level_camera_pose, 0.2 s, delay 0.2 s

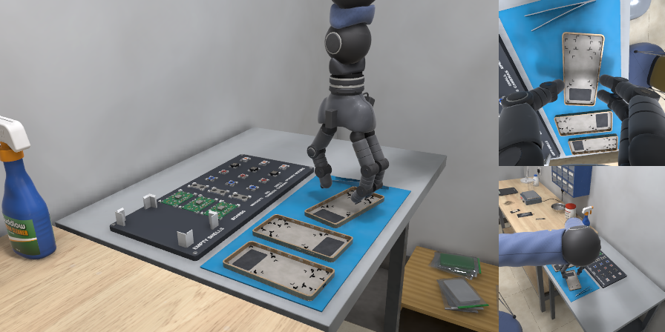R 165 351 786, 1 100 -1, 67 -1 -74, 60, tips 0 -42 177, 15 40 178, -15 40 178. Base. Camera 407, -1 36 93, 100 4 0
R541588447501600499567499426060t500500500i500500500m500500500 B500500500

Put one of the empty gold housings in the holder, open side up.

R543592448501600499567499426060
